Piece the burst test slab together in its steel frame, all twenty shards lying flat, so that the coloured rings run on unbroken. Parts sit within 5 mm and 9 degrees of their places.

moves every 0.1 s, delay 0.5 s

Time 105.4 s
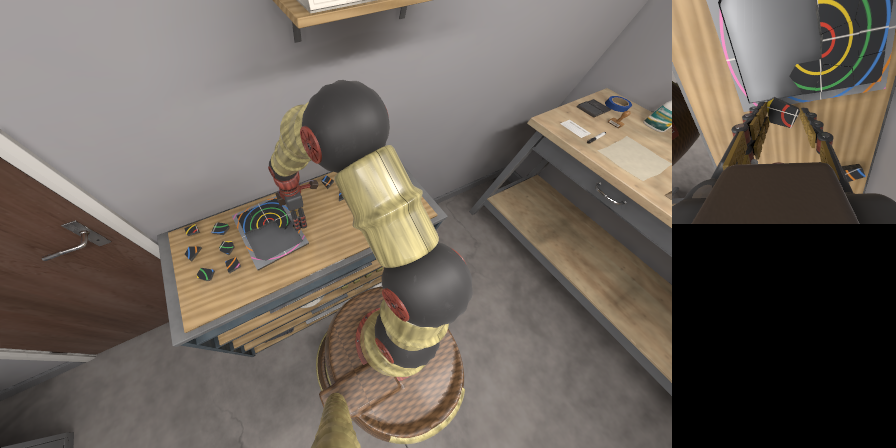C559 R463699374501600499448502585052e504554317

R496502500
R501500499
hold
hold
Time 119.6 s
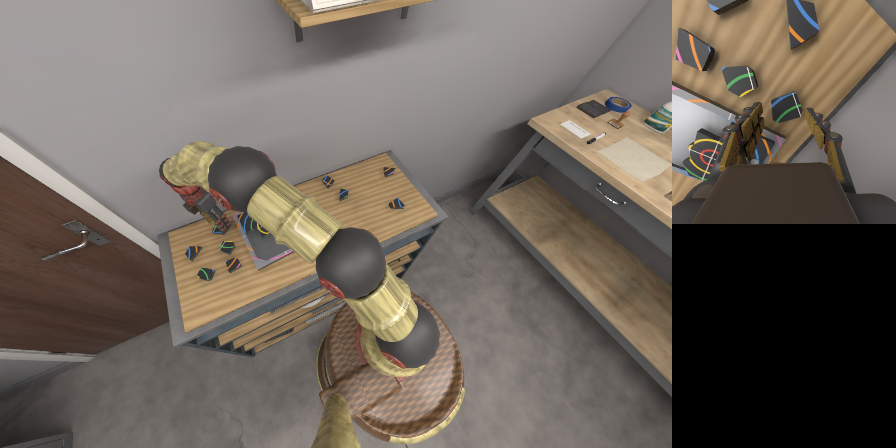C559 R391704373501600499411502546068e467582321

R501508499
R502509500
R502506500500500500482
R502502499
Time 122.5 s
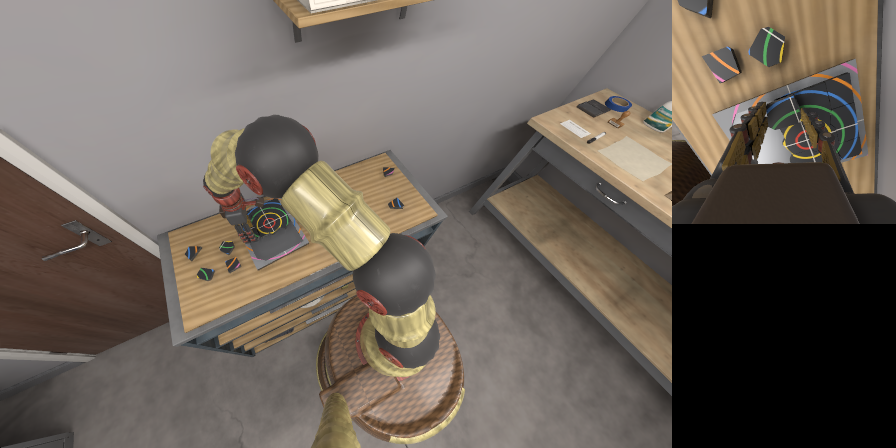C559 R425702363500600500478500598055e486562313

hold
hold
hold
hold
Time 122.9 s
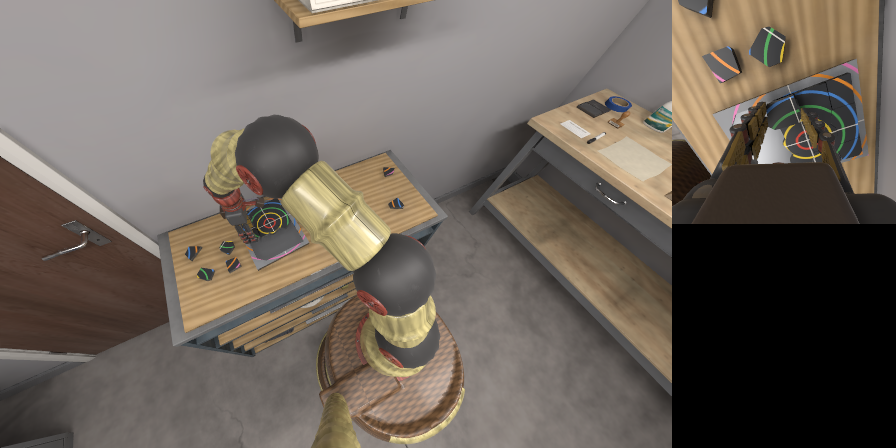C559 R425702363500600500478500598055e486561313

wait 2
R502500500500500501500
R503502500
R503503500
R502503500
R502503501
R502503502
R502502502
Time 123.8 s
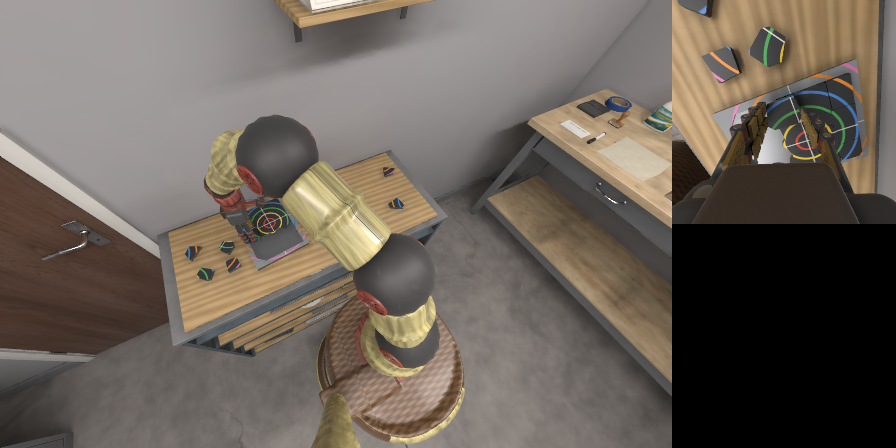C559 R425703363500600500478500598055e486562314

R501501501
hold
R501499499500500500510
R502499499500500500506
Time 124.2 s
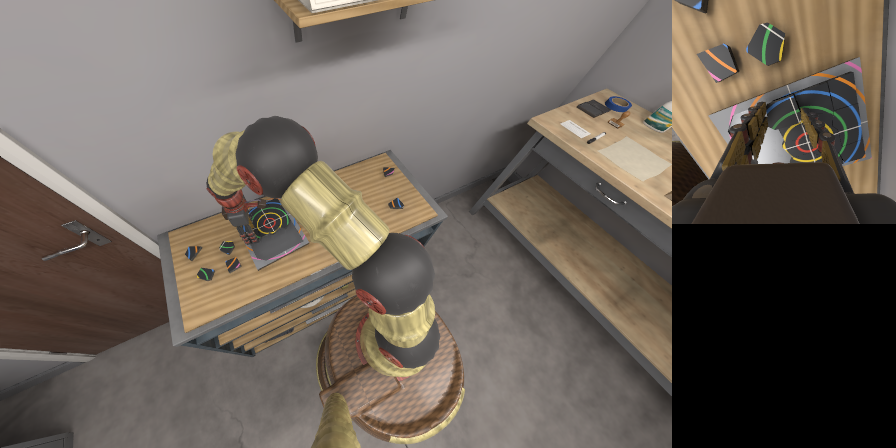C559 R425705364500600500478500598055e485563315

hold
hold
hold
hold
hold
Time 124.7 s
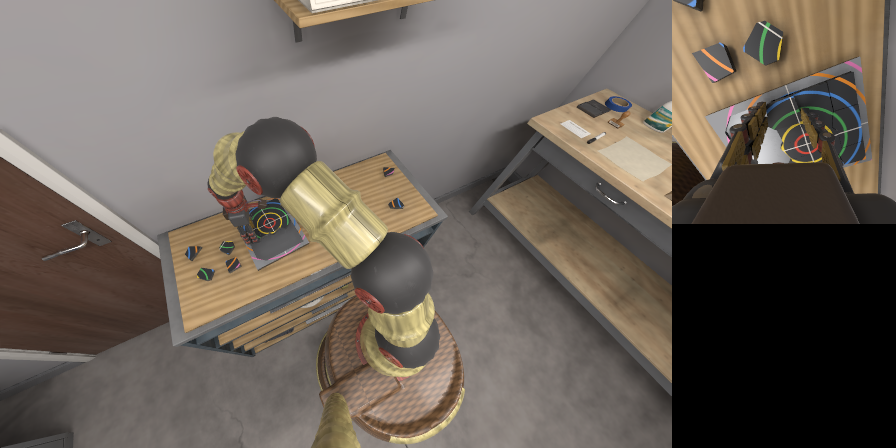C559 R425706364500600500478500598055e485563315

hold
R502490500
R506482502
R521483512
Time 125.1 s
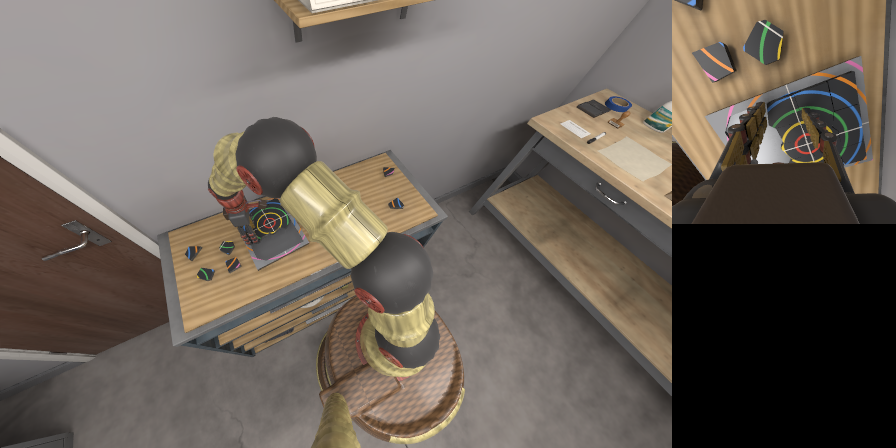C559 R425706364500600500478500598061e485563315

R538491522500499500504
R550497529499497500500
R553498532500496500500
R554499532500495500500
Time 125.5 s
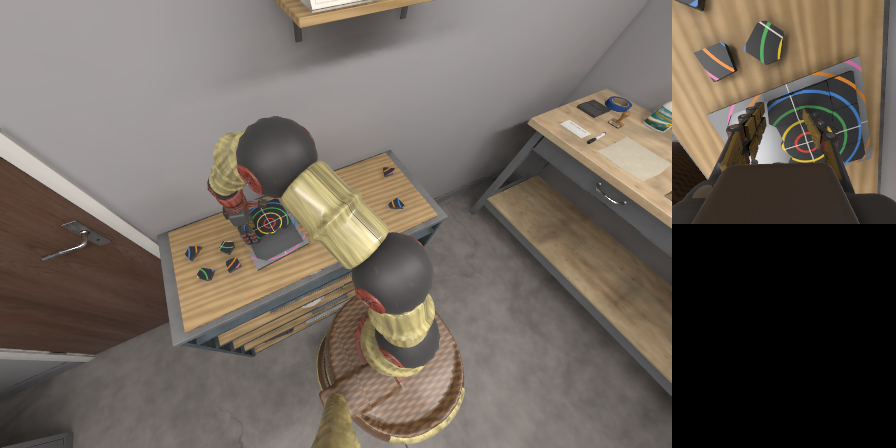C559 R426703364500600500478500598061e487561314

R554498532500495499500
R555498532500495499500
R555499532501495499500
R554499532501494499500
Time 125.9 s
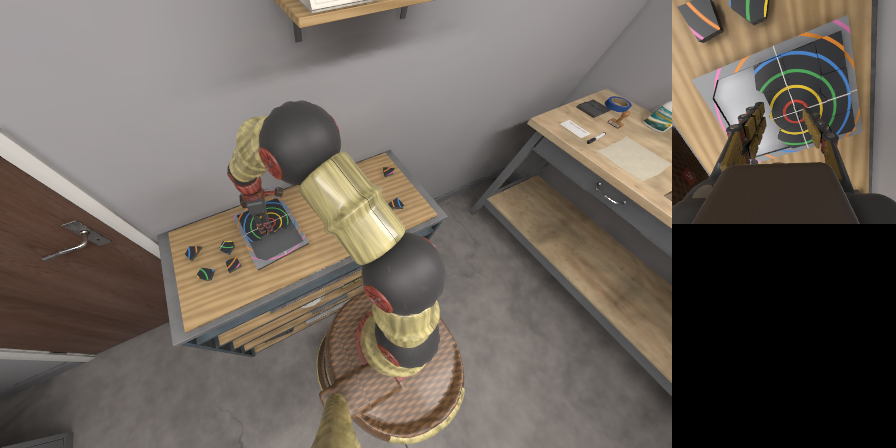C559 R444701375499600499474501597065e496559319

R554499532501494499500
R554499532500494499500
R555499532500495499500
R554499532501495499500
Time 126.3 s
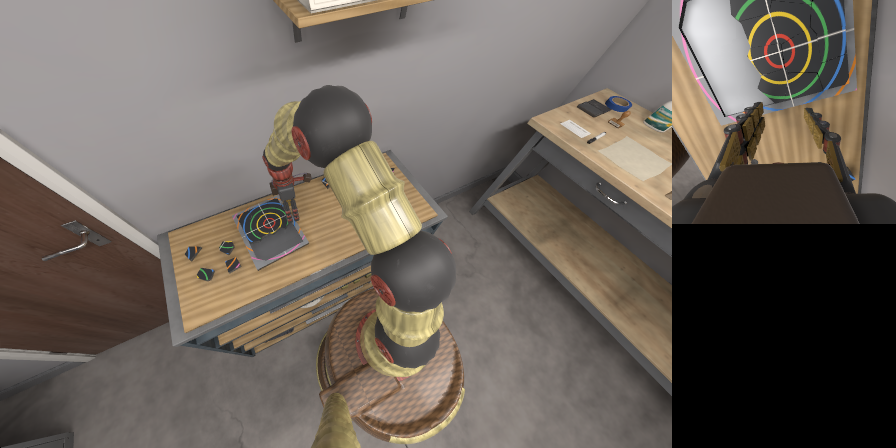C559 R466701389499600499467501595065e506558325

R552499531501496499500
R546501527501497499500
R537504522
R523507514501499499500
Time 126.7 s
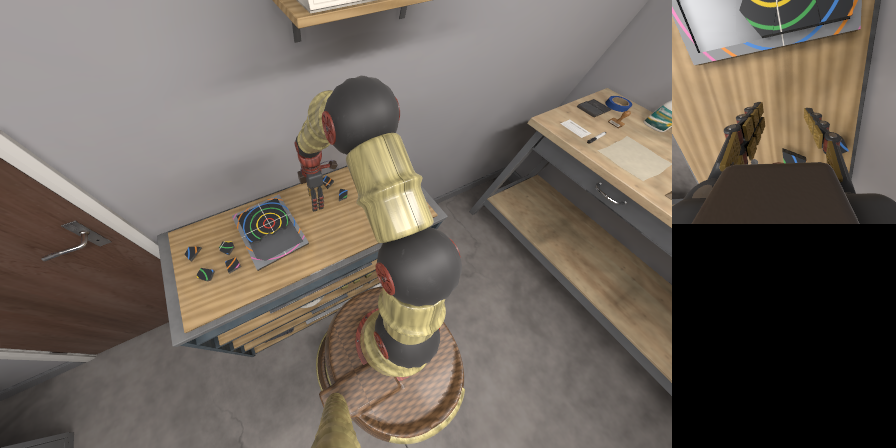C559 R491701404499600498459501591065e516559332

R512507507
R504504502
R500500500500500500500
R499498499
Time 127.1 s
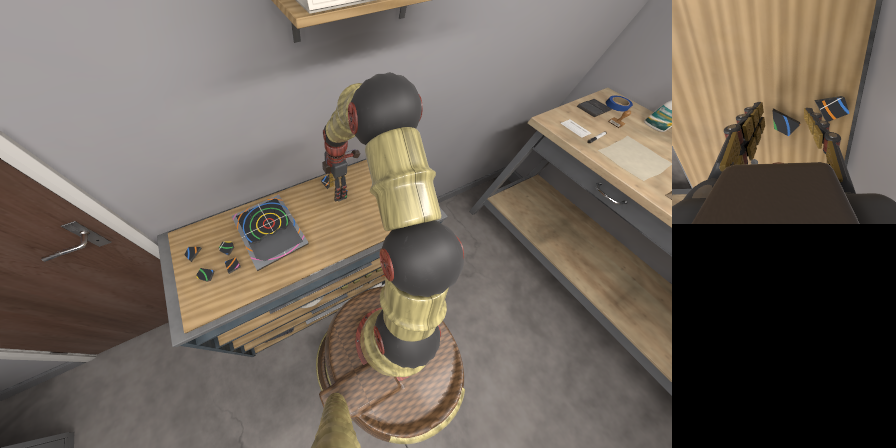C559 R507702414499600498455501590065e525562338

hold
hold
hold
R499498499
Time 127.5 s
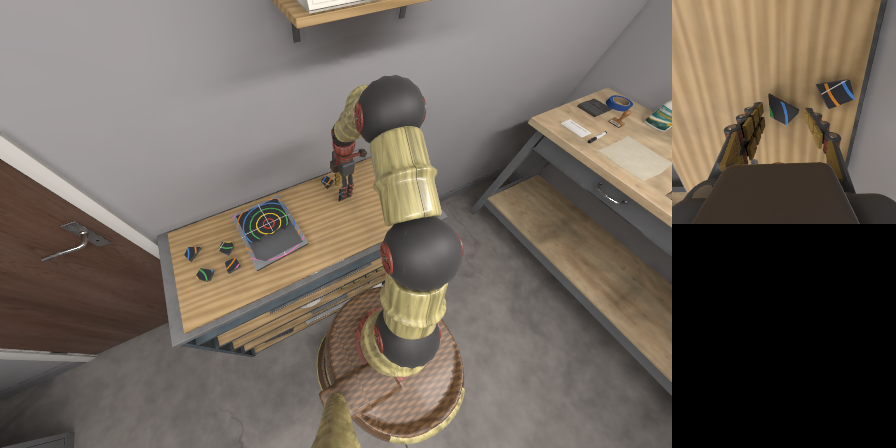C559 R510704416499600498455501589065e526564340

R498498498
hold
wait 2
R501504500
R501508500501500499500
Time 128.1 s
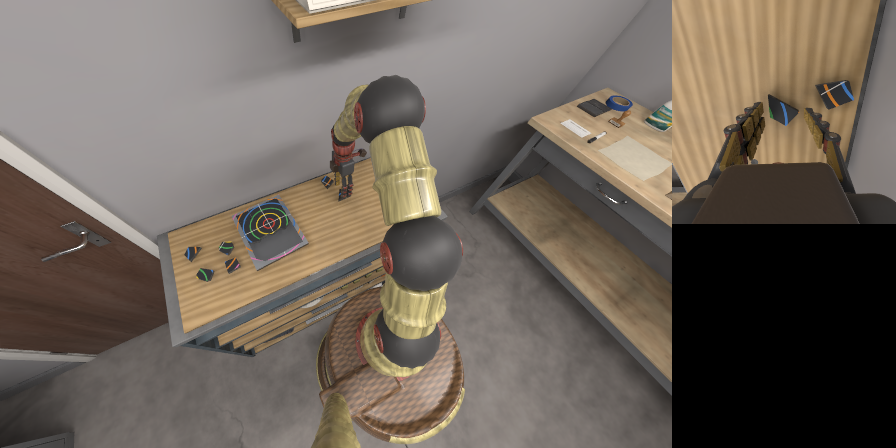C559 R510704416499600498455501589065e526564340

R501509500
R500506499501500500482
R501504499
hold
R500499499
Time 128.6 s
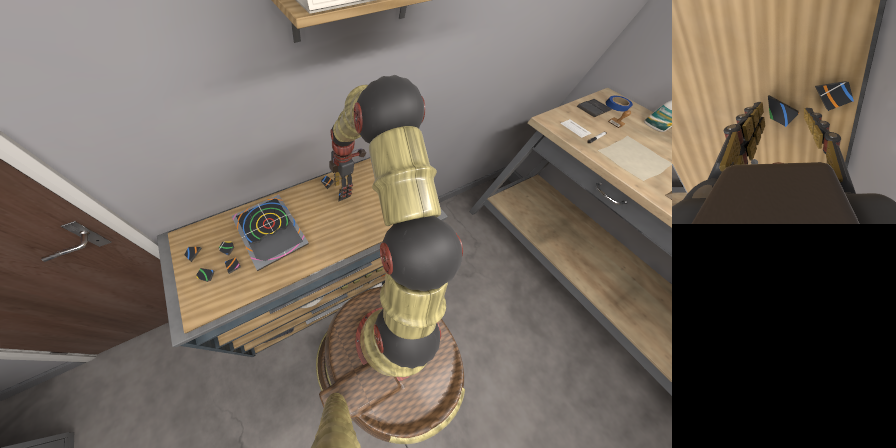C559 R510707416500600499455501589065e525565341

hold
hold
hold
hold
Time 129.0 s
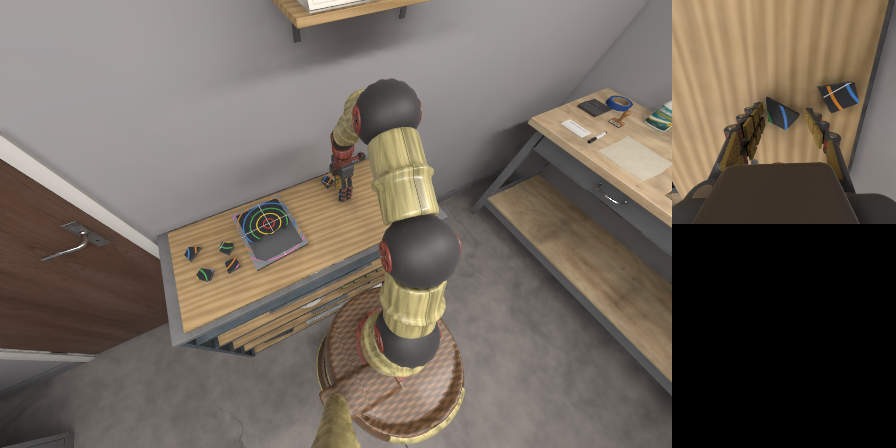C559 R510709416500600499455500589064e525566342

R500490499500500500493
R499480497500501500504
R489475489500508500500
R480477479500517500500
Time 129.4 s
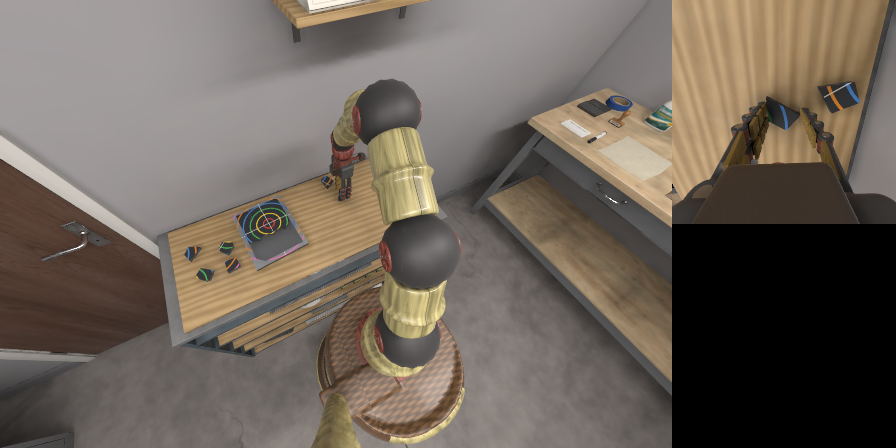C559 R510709416500600500455500589053e525566342

R475485475500527500500
R476492477499533500500
R478497479499536500500
R480498481499537501500
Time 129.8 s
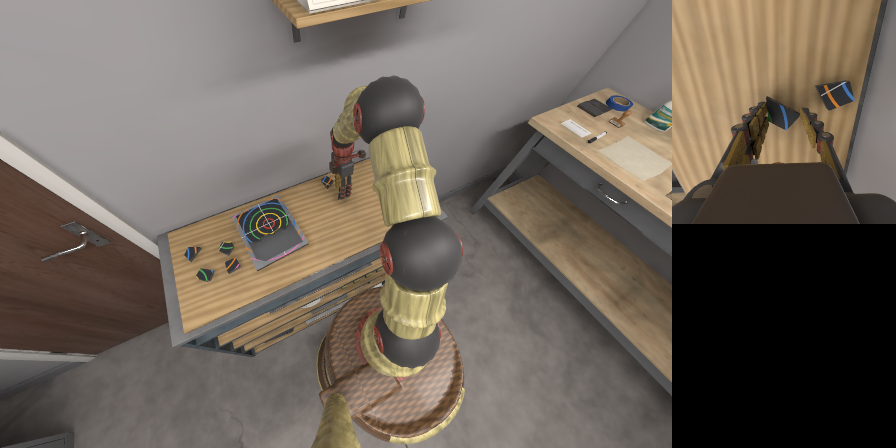C559 R508703414500600500459500591053e525562338

R481498480500538501500
R481498479500538501500
R480498479500537500500
R480499479499537500500
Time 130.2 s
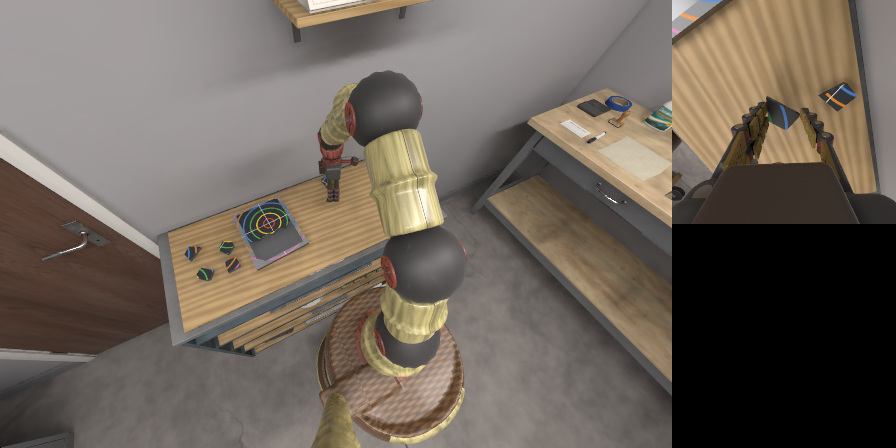C559 R497699404501600500509500600053e521558332

R480499480499537500500
R480498481500537501500
R481498481500538501500
R481498480500538501500
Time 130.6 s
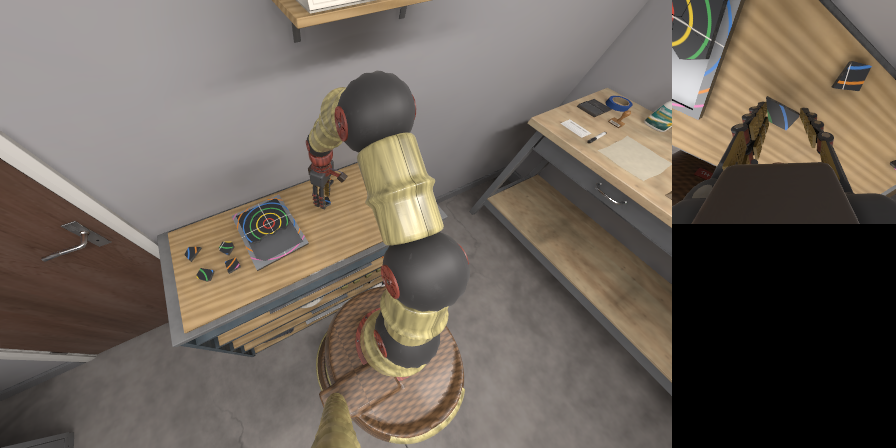C559 R490699397500600500555500584053e517556327

R481499479499537500500
R481498480500537500500
R480499480500537501500
R479499479500536501500
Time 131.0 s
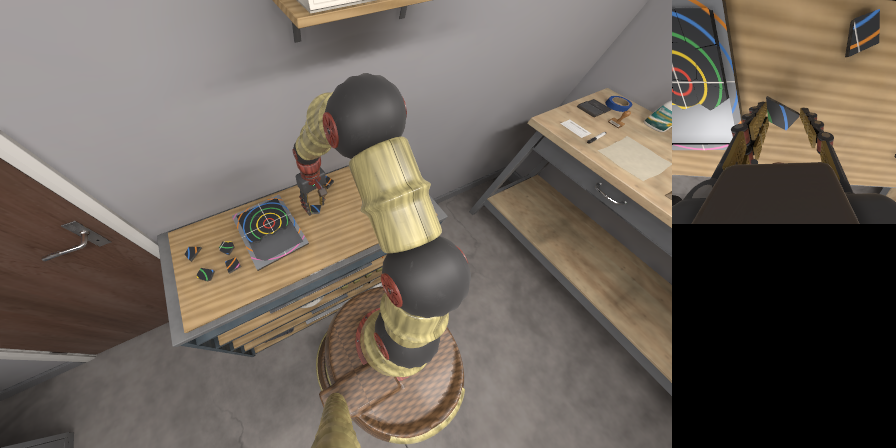C559 R481699389501600500590500543053e514554323

R478501476499532501500
R477502476499525500500
R482504481500515500500
R489505489
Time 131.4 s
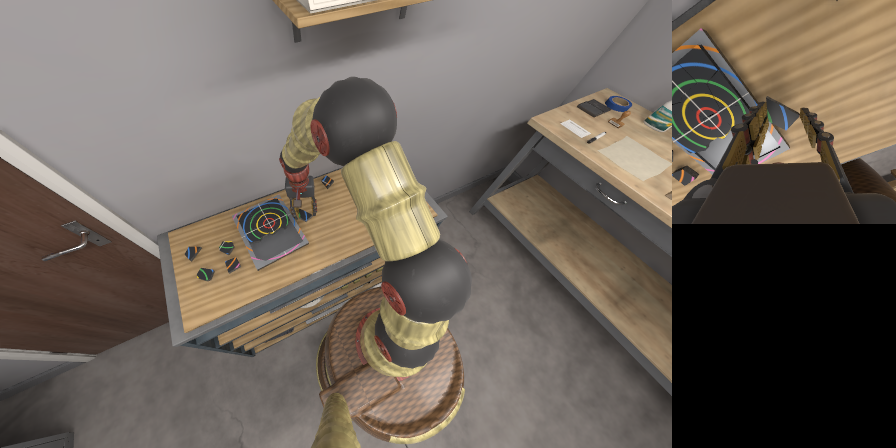C559 R471699380501600500599499484053e510553319

R496503495
hold
hold
hold
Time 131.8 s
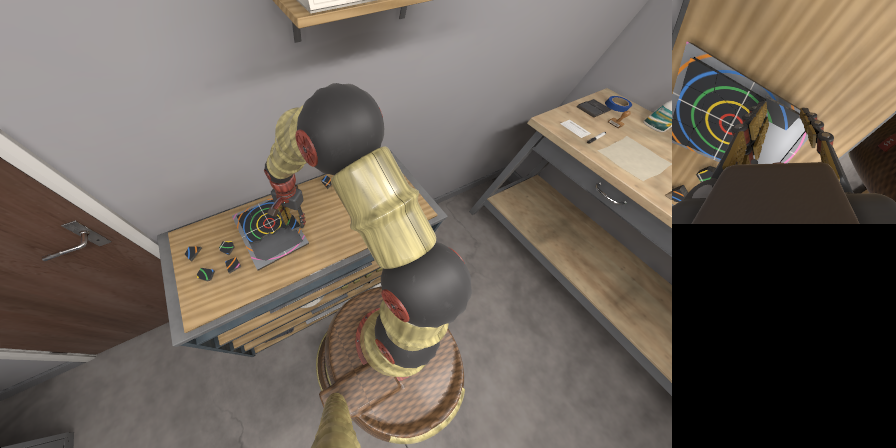C559 R463701372502600499589498455053e505553316

hold
R502498500
hold
hold
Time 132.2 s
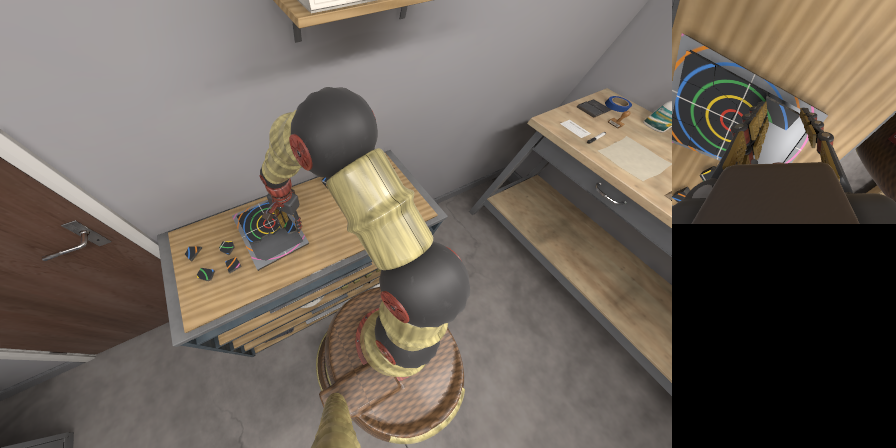C559 R462702371501600499589499455053e504554315

hold
hold
hold
hold
R502500499500501501500
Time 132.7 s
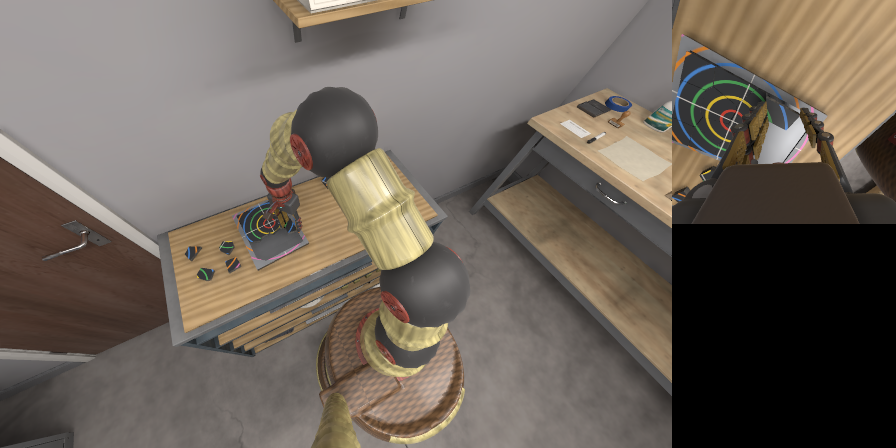C559 R462702371501600499589499455053e504554316

R502502500
R502503500
R501504500
R501504500
R500503500
R500502500
R501501499
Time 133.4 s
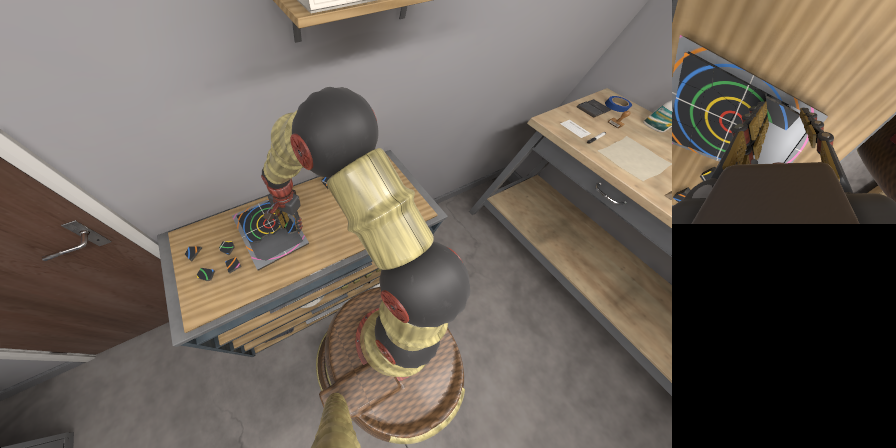C559 R462703371500600499589499454053e504554316

R501500499
R501499500499500500510
R501499500499500500506
R502499500
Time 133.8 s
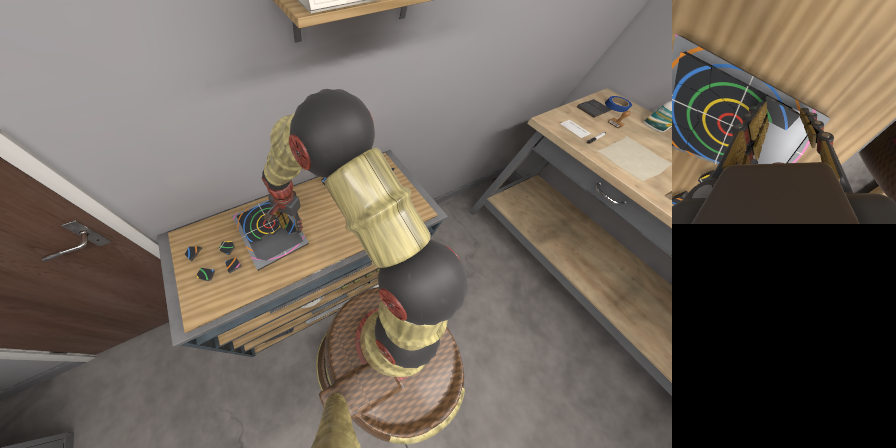C559 R462705371500600499589499454053e503555317

hold
hold
hold
hold
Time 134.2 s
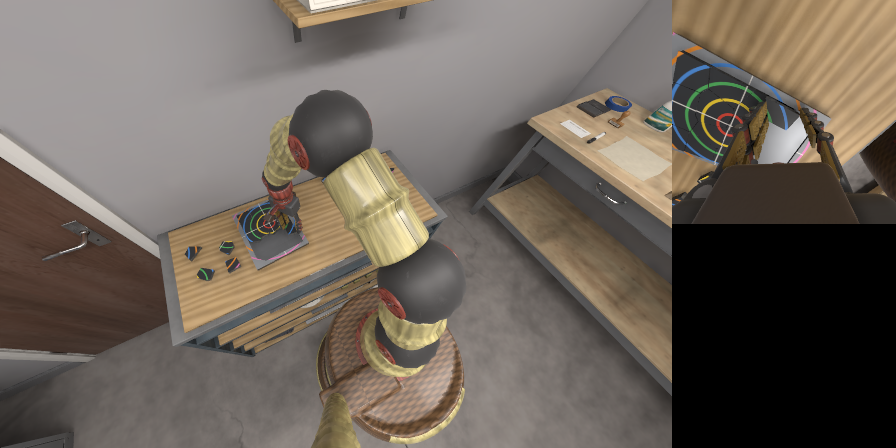C559 R462706371500600498589499454053e503556318

hold
R500491499
R495484497500499500500
R479485493501493500500
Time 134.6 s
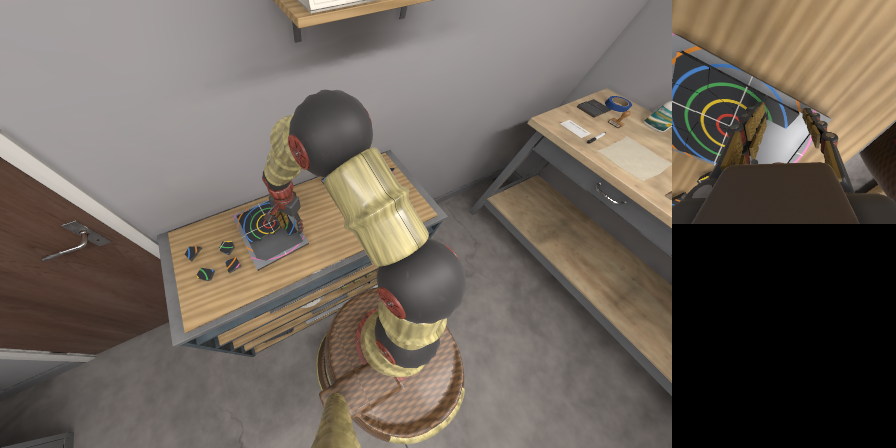C559 R462706371500600498589499454059e503556318

R464492488500485500503
R458497487500475500500
R460498488500468501500
R463498488500465501500
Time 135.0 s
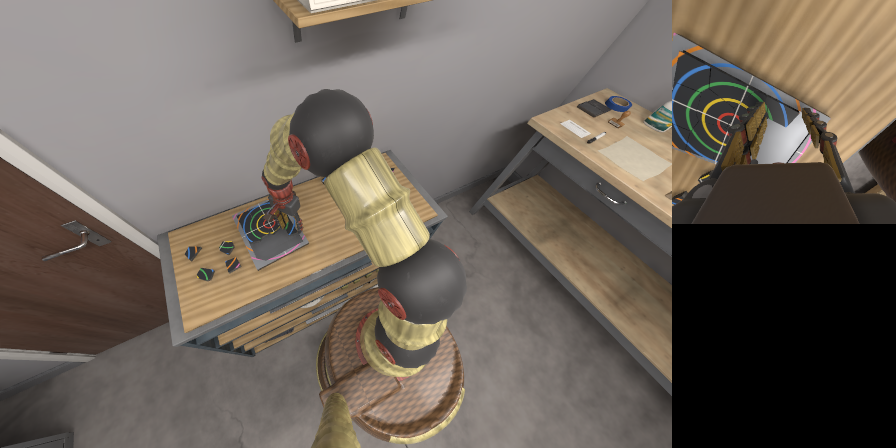C559 R460702370500600499589499455059e504554316

R464497488500464501500
R464498487500464501500
R463498488500464501500
R463499488500464501500
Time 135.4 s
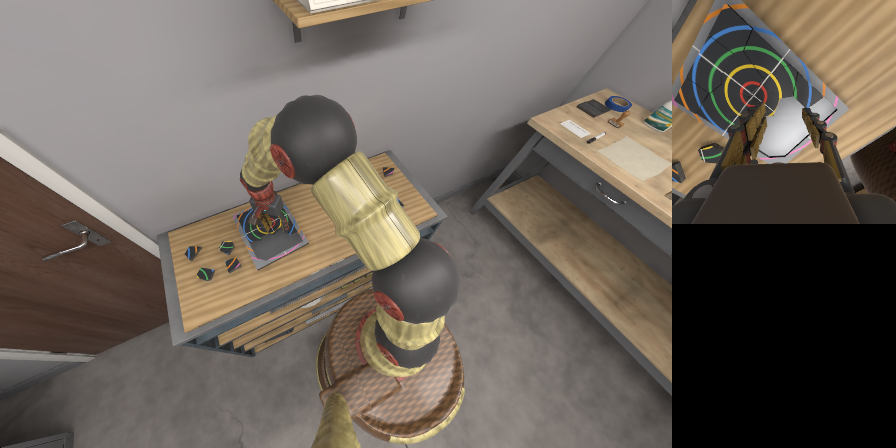C559 R445701366501600499599499486062e496556314

R463498488500464501500
R463498488500464501500
R463499488500465501500
R464502488500471501500
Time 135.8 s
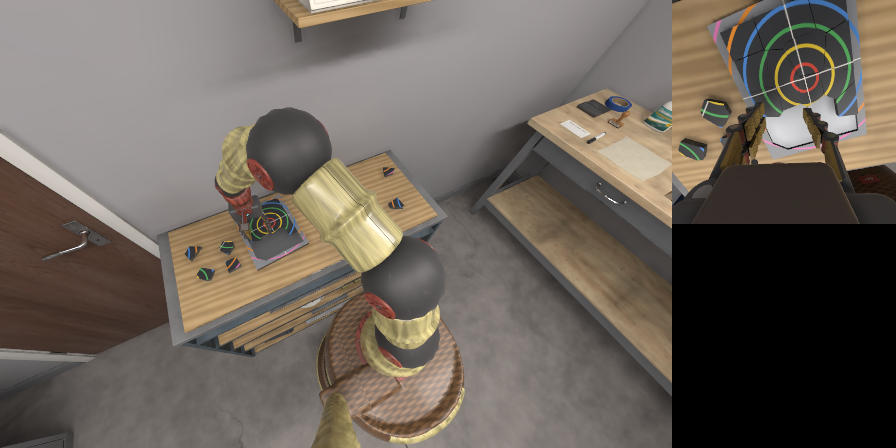C559 R427701361501600499590499544062e488559312

R466503489500480501500
R476506492500489501500
R487506496500496501500
R497503498
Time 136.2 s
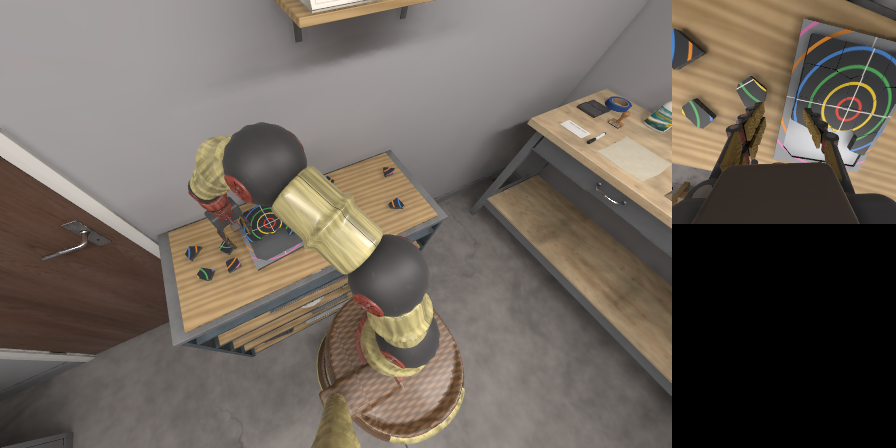C559 R411701356501600500556500583062e480564311

hold
hold
hold
R500503500
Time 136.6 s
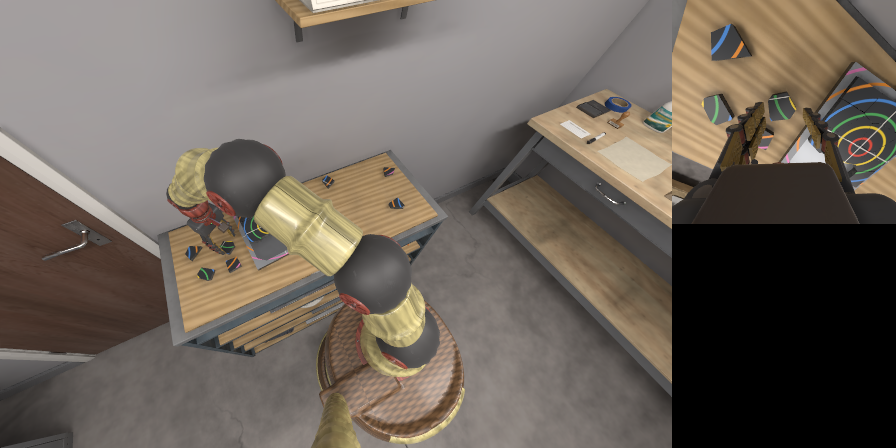C559 R402705353501600499544500590062e473569310

R500507500500499500500
R501508500
R502506500500500500482
R502503499
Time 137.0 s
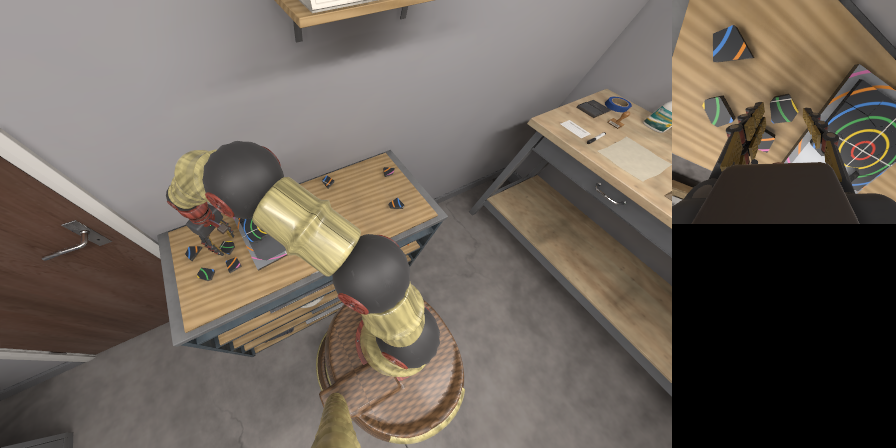C559 R402705353500600499544500590062e473569310

R502501499
hold
hold
hold
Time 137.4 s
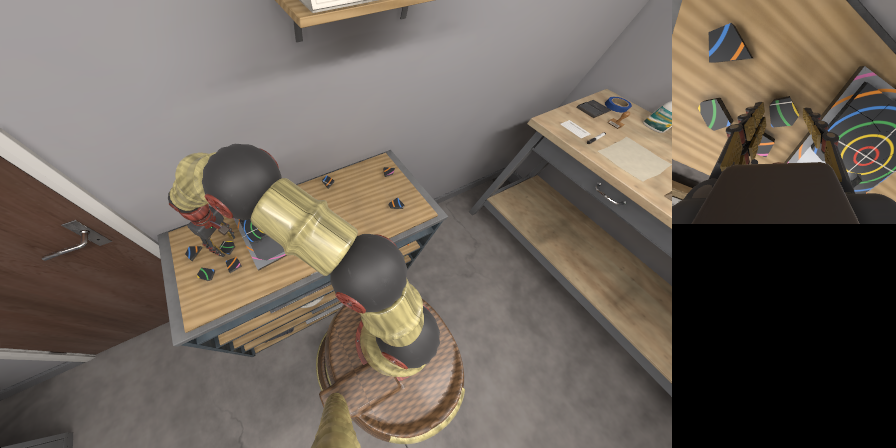C559 R402708353501600499544500590062e472571311

hold
hold
R501488499500500500493
R505478500500498500504
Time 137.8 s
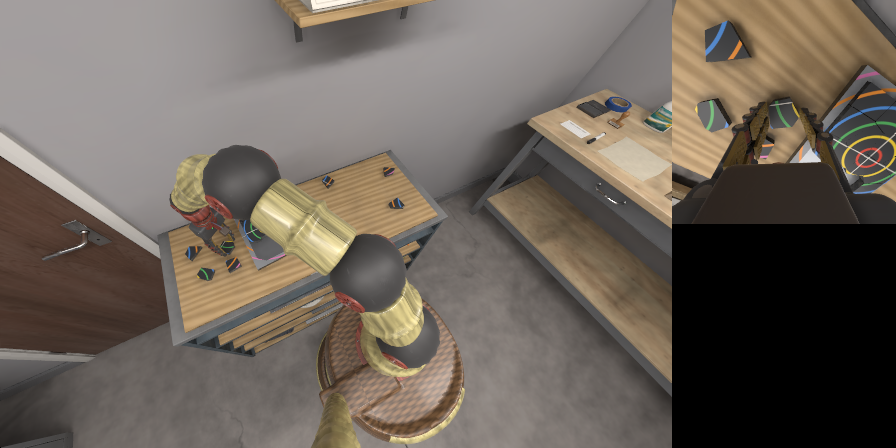C559 R402709353500600499544500590049e471572311

R522473505500490501500
R543477509500481500500
R557484514500472500500
R563493515500465499500
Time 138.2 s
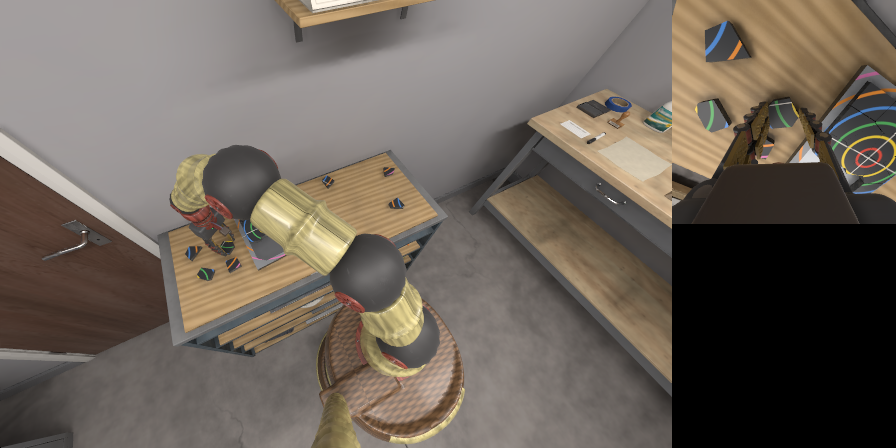C559 R402708353501600499544500590049e472571311

R564499515500461499500
R562500514500461499500
R556501513500468499500
R548503511501477499500
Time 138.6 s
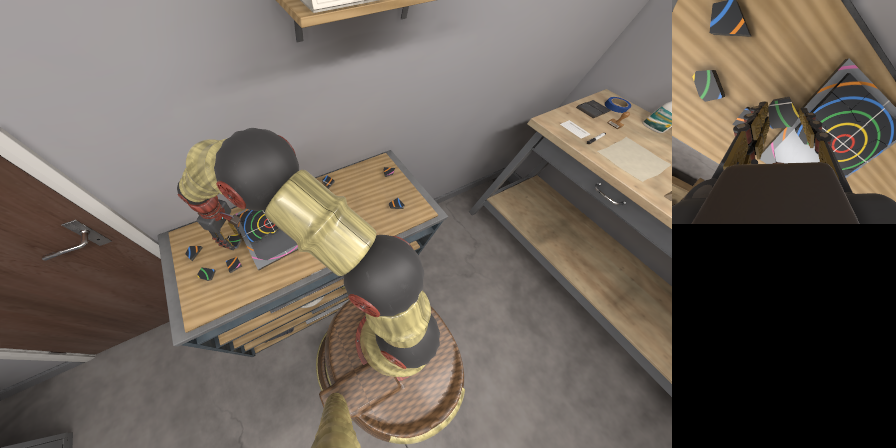C559 R416699357499600499520501598049e483561310

R534505508501487499500
R519505505
R508504501500499499500
hold
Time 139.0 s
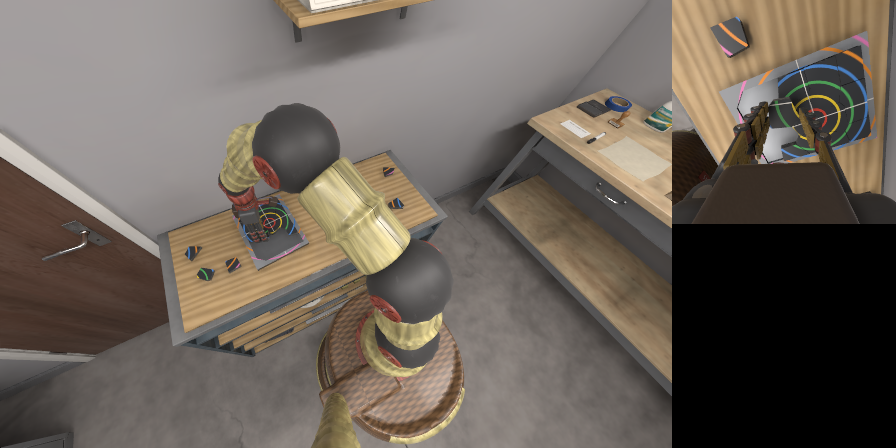C559 R441699363499600499468501595049e495555312

hold
R502497500
hold
hold
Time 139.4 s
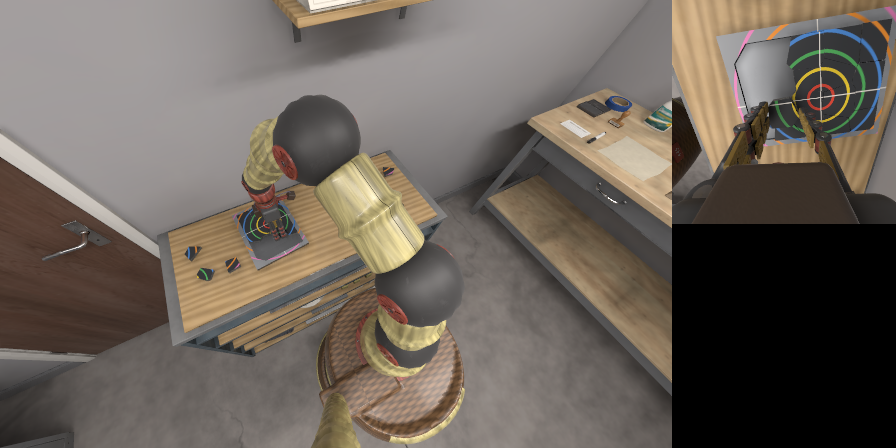C559 R450702365500600499457501590049e499555313

hold
R501498500
hold
hold
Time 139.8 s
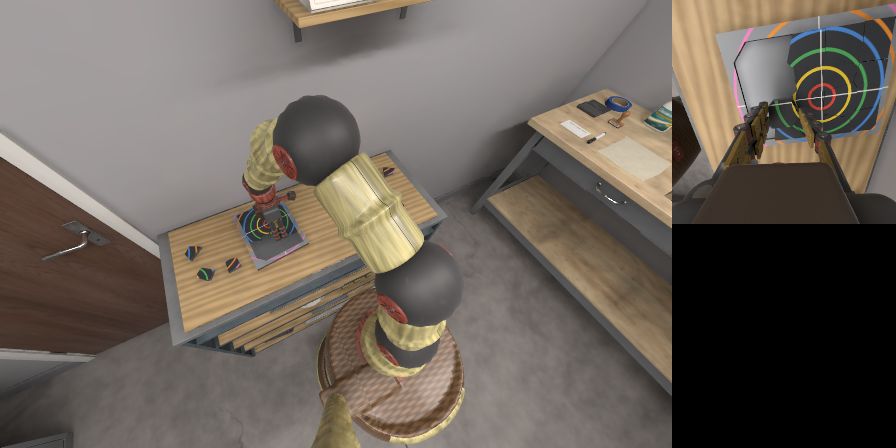C559 R450702365500600499457501590049e499555313

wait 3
R502501500
R502503500500501500500
R502505500
R501504500
R501504501
R501502502
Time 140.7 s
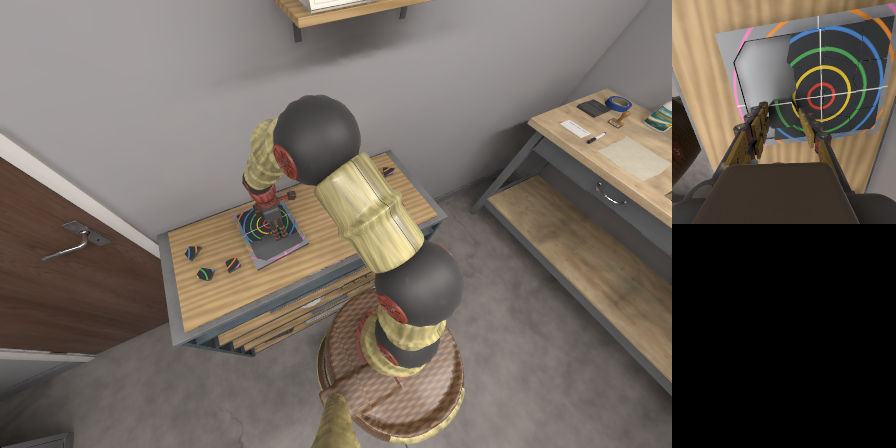C559 R450702365500600499457501590049e499555313

R502501502
R502500501
R502500499
R501500499500500500510
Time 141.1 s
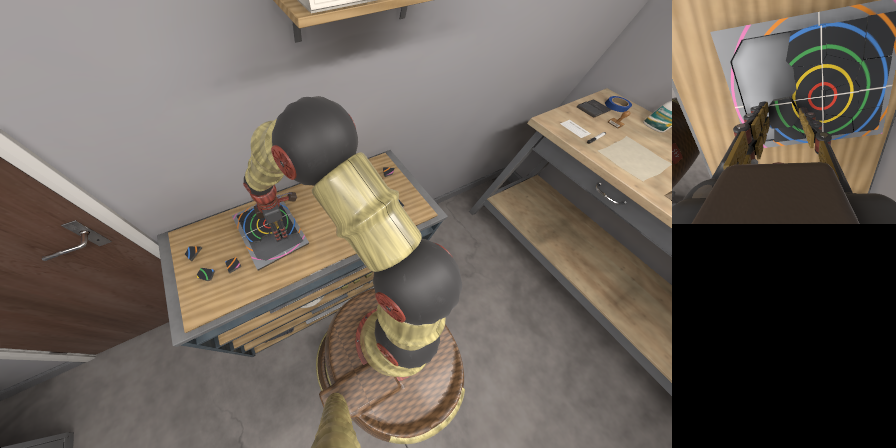C559 R451704366501600499457501590049e498556315

R501499499500500500506
hold
hold
hold
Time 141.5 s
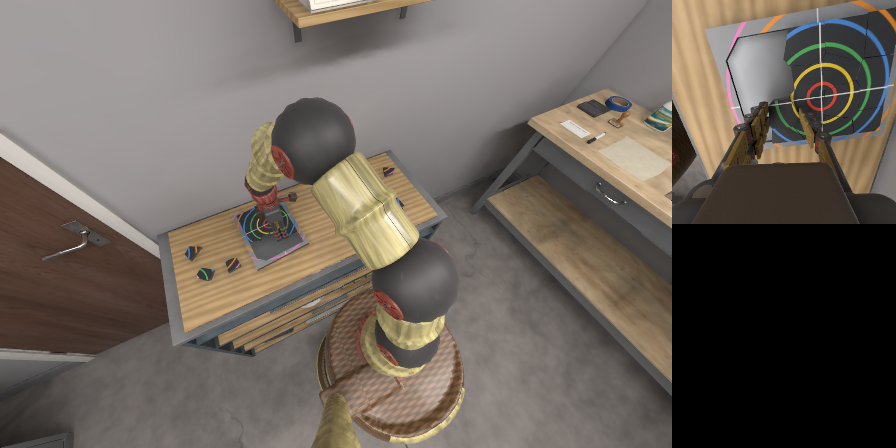C559 R451706366501600499458501591049e498557315

hold
hold
hold
R500490499
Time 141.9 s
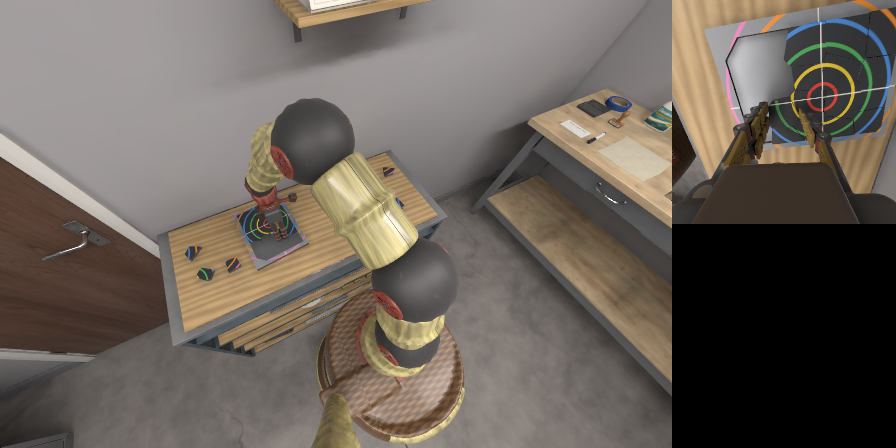C559 R451706366501600499458501591055e498557315

R496484496500499501500
R481485486500496501500
R465492475500491500510
R453497469500483500500
R449499467500476500500
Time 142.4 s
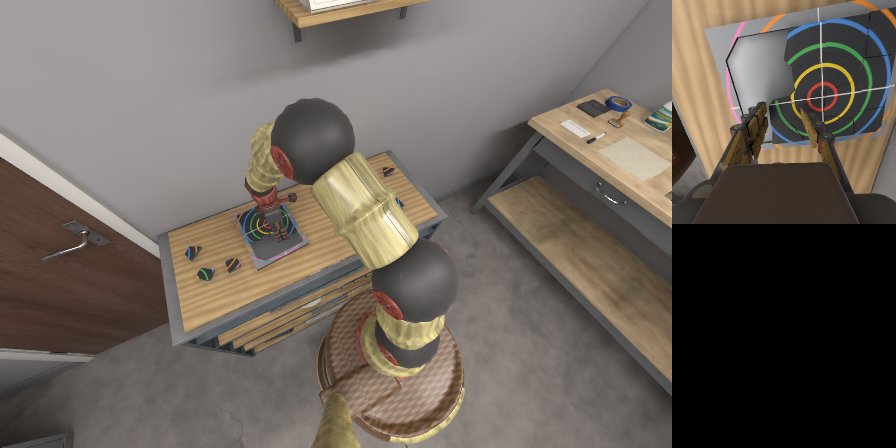C559 R451706366501600499458501591055e498557315

R448498466500472501500
R449498465500470501500
R450498465499470501500
R449498466499470501500
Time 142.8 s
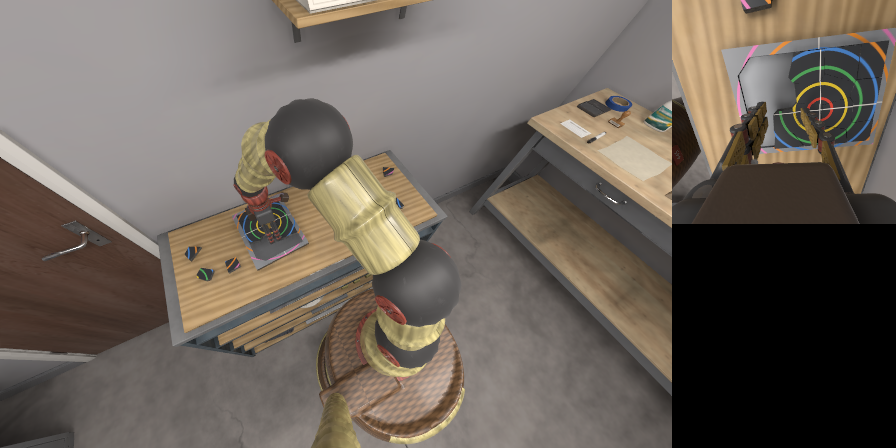C559 R437701358501600499446501584055e492556310

R449498467499471501500
R450499467500473501500
R457502471500481501500
R466503477500488501500
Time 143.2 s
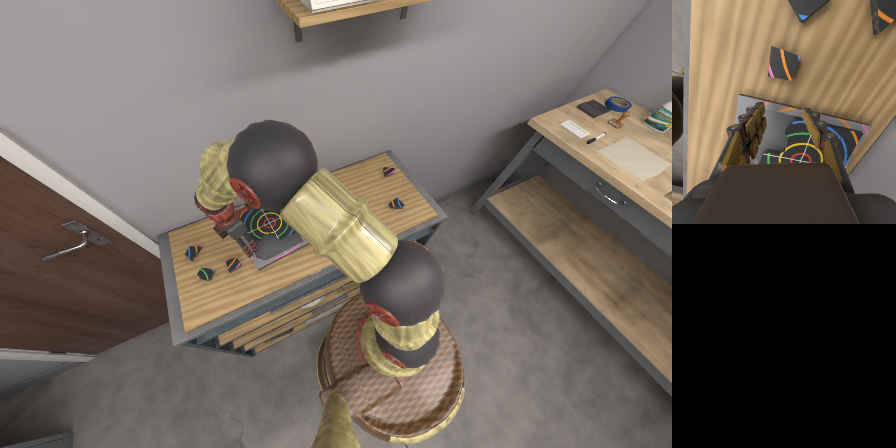C559 R418701345501600500419501559065e482560304

R480506485
R490506492499498502500
R497503497
hold
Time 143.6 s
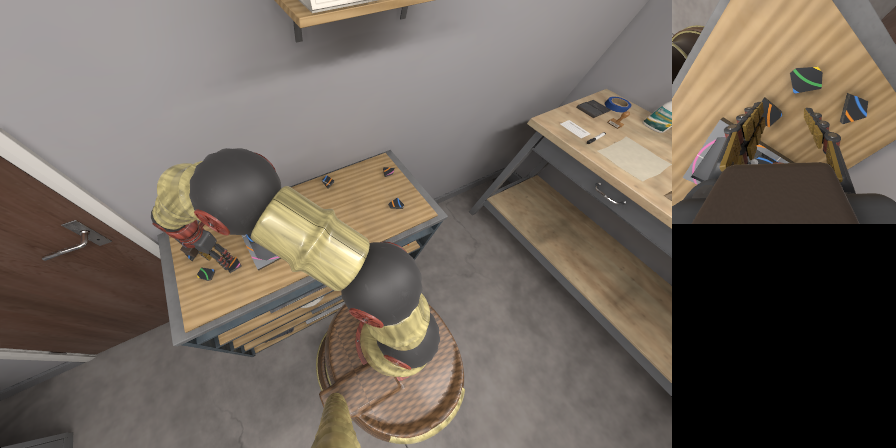C559 R397701332502600500403502522065e470566299

hold
R502503500
R502507500501500500500
R502509500
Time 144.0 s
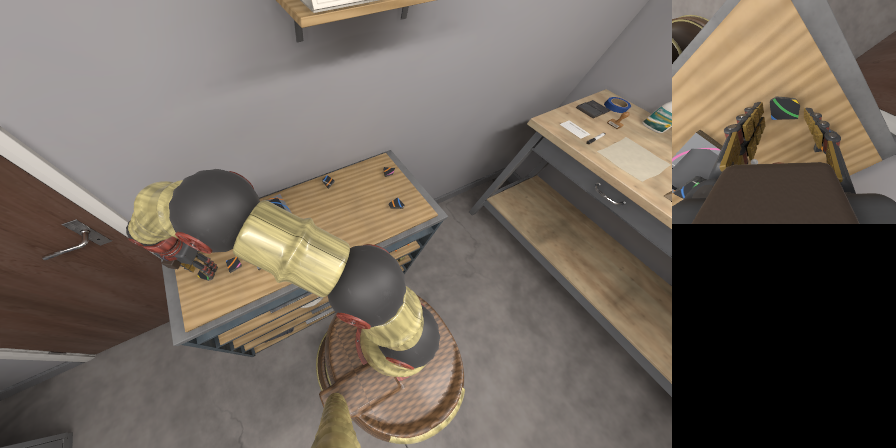C559 R389705326501600499401501515065e466569297

R501506500500500500482
R502503499
R502500499
hold
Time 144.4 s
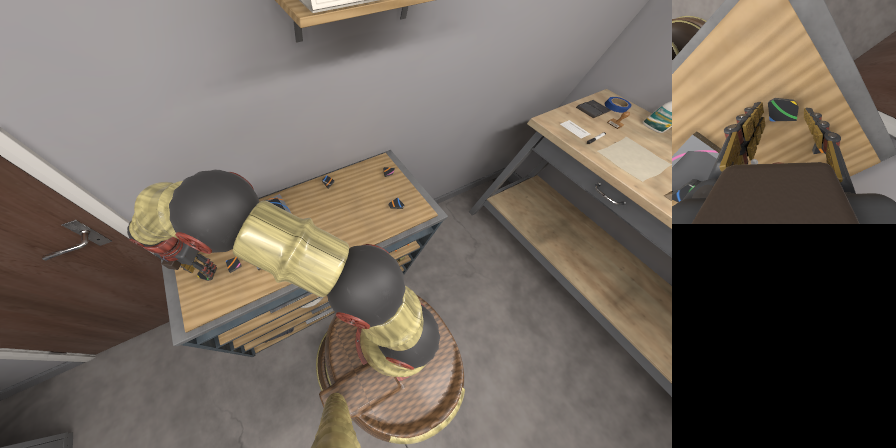C559 R389706327500600499401501515065e466570298

R501498500
hold
hold
hold
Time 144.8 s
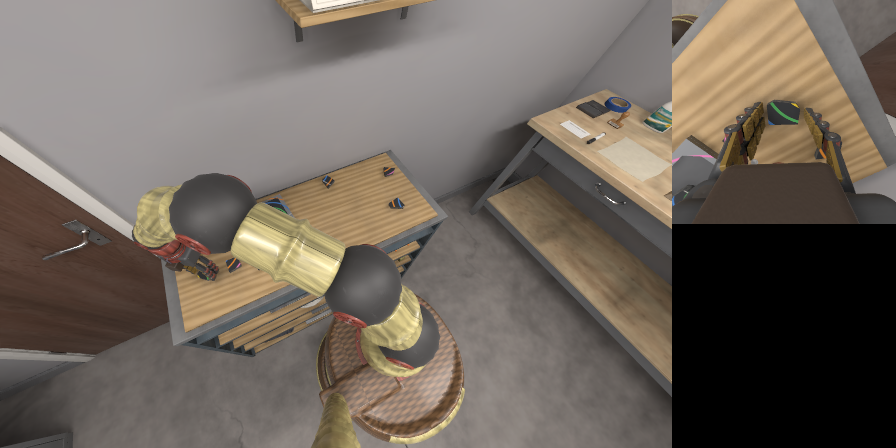C559 R389709327501600499401501515064e465572298

R502489499500500500493
R504480500500501500504
R513475507500508501500
R525478514500517500500
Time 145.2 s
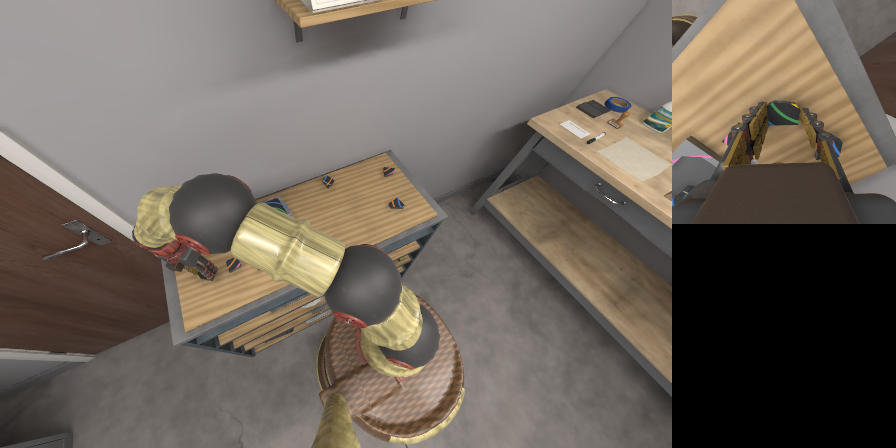C559 R389709327501600499401501515053e465572298

R530484518500527500500
R529491518500534499500
R527497516500537499500
R525498515500537499500
